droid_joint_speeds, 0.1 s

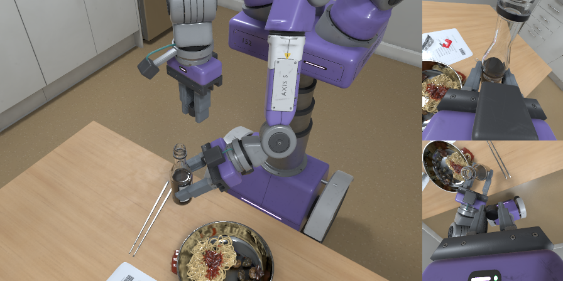R joints -3 62 38 62 -52 80 -127, 561 1 293, 0 0 -100, -17 -99 0, 27. L joints -23 77 -40 90 -44 -60 39, 633 9 145, 66 -62 -43, -64 -76 12, 46. Torso joints 257. Camera 1009 346 772, -58 -40 -71, -57 82 0

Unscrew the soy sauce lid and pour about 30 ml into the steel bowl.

[0.00, 0.00, 0.00, -0.01, 0.00, 0.00, -0.01, 1.00, 0.33, 0.00, 0.17, -0.34, -0.39, 0.09, 0.84, 0.61, 0.000]
